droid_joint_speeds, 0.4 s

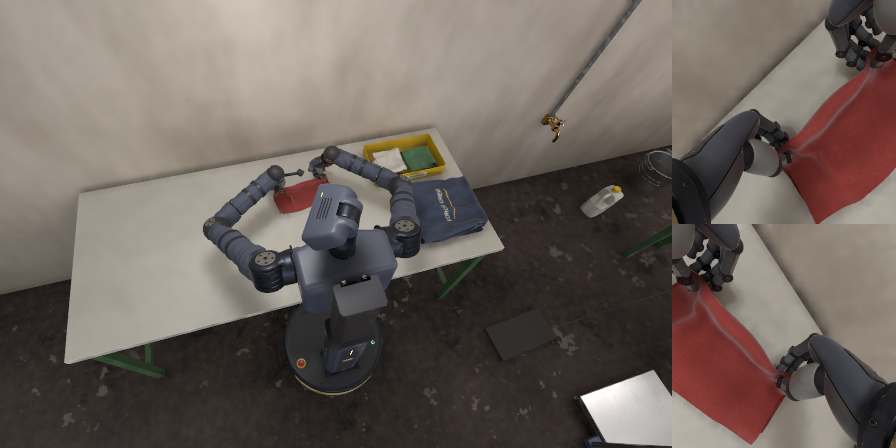R joints 64 25 -68 83 53 -73 28, 612 -76 852, -16 -7 -98, 90 41 -18, 2, tips 16 41 123, 20 59 125, 4 58 125, -13 53 122, -28 55 109. L joints 64 32 -71 95 46 -80 55, 579 109 852, -17 1 -98, -98 7 17, 2, tips 16 -41 123, 22 -59 125, 4 -58 124, -12 -53 122, -28 -55 109. Torso joints 659. Base. Camera -368 184 2170, 47 -18 -87, -28 -96 5

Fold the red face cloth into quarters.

[-0.01, -0.15, -0.02, -0.33, 0.01, 0.10, -0.15, 1.00, 0.000, 0.000, 0.000, -0.001, -0.003, 0.000, 0.000, 0.000, 0.000, 0.000, 0.000, 0.000, 0.000, 0.000, 0.000, 0.01, -0.07, -0.06, -0.29, 0.07, 0.15, -0.13, 1.00, 0.000, 0.000, 0.000, 0.000, 0.000, 0.000, 0.000, 0.000, 0.000, 0.000, 0.000, 0.000, 0.000, 0.000, 0.000, 0.002, 0.000, 0.000, 0.000]
